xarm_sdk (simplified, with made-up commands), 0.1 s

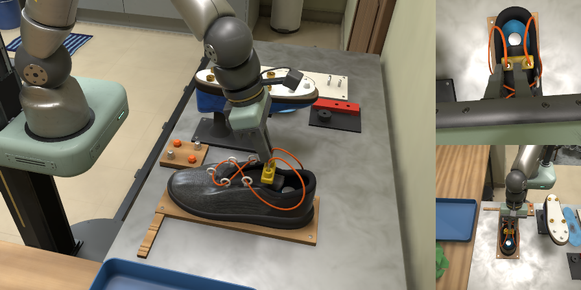R 557 -122 147, 35 0 -94, 0 -100 0, 14. Camera 603 -713 649, -17 75 -64, 97 24 1
arm.set_servo_cartesian([556.8, -121.8, 147.4, -179.9, -20.2, -0.2])
arm.set_gripper_position(105)

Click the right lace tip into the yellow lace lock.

arm.set_servo_cartesian([552.5, -121.3, 152.9, -179.9, -20.3, -0.2])
arm.set_gripper_position(144)
